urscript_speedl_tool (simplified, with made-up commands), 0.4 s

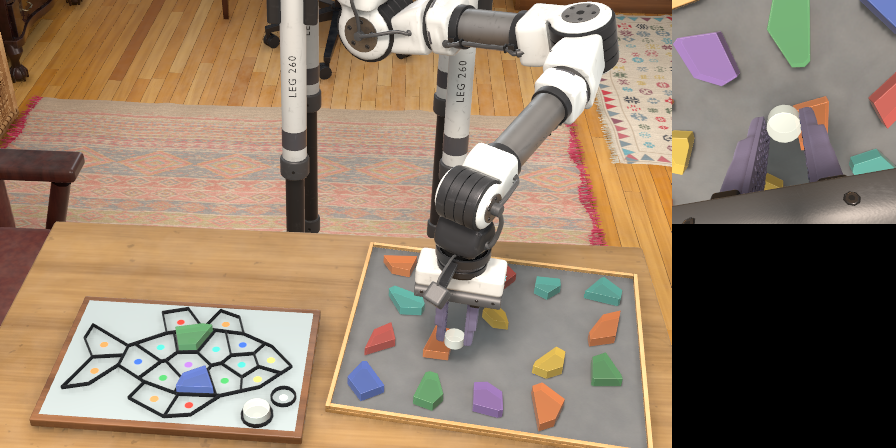R 161 874 927, 1 100 1, -97 0 26, 26. Base. Camera 946, 0 60 80, 100 0 0

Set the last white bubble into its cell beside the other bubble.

speedl(in_tool([0.142, 0.241, 0.000, -0.01, 0.02, -0.02]), a=5)
rq_move(215)
set_base([0.000, 0.000, 0.000])
